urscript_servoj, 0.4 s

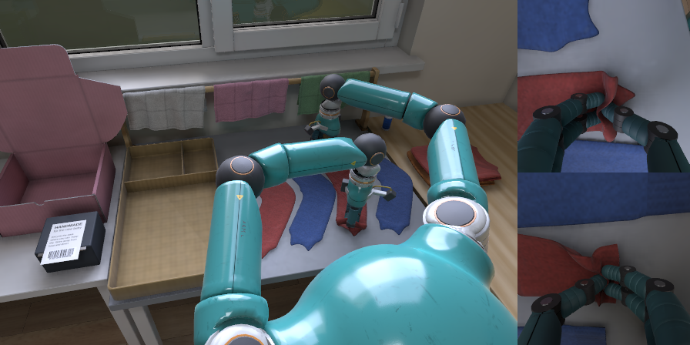R joints 112 79 -70 83 95 -92 28, 598 -351 15, 0 -1 -100, 100 3 0, 0, tips 0 -5 142, 12 6 144, -12 8 144. L joints 140 5 -79 80 -79 86 -127, 336 -228 15, 0 0 -100, -62 79 0, 0, tips 0 6 142, 12 -7 144, -12 -7 144. Torso joints 263. Base. Camera -66 301 721, 64 -39 -65, -52 -85 0
servoj([1.9557, 1.3860, -1.2237, 1.4454, 1.6626, -1.6058, 0.4924]) # right
rq_move(255) # right
set_thumb([0.000, -0.005, 0.142]) # right
set_index([0.012, 0.006, 0.144]) # right
set_middle([-0.012, 0.008, 0.144]) # right
servoj([2.4445, 0.0824, -1.3840, 1.3914, -1.3797, 1.4943, -2.2215]) # left
rq_move(255) # left
set_thumb([0.000, 0.006, 0.142]) # left
set_index([0.012, -0.007, 0.144]) # left
set_middle([-0.012, -0.007, 0.144]) # left
set_torso([0.263])
set_base([0.000, 0.000, 0.0000])

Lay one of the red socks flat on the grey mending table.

servoj([1.9723, 1.3866, -1.2158, 1.4422, 1.6678, -1.6333, 0.4939]) # right
set_thumb([0.000, 0.018, 0.126]) # right
set_index([0.012, -0.013, 0.134]) # right
set_middle([-0.012, -0.013, 0.134]) # right
servoj([2.4604, 0.0897, -1.3685, 1.3894, -1.3630, 1.5124, -2.2255]) # left
set_thumb([0.000, -0.017, 0.127]) # left
set_index([0.012, 0.013, 0.134]) # left
set_middle([-0.012, 0.013, 0.134]) # left
set_base([0.000, 0.000, 0.0001])
